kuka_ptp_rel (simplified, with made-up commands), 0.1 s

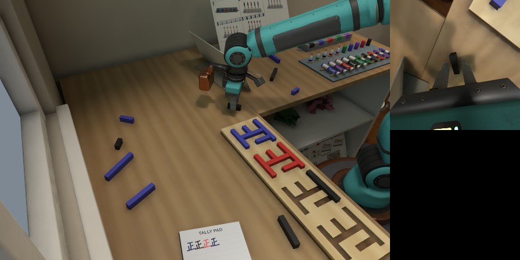R joints -30 0 114 -9 67 11, 562 258 28, 5 -13 -99, -39 91 -14, 30. Base. Camera 92 987 644, 51 -56 -66, -74 -67 -1

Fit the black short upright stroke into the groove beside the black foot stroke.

; hold
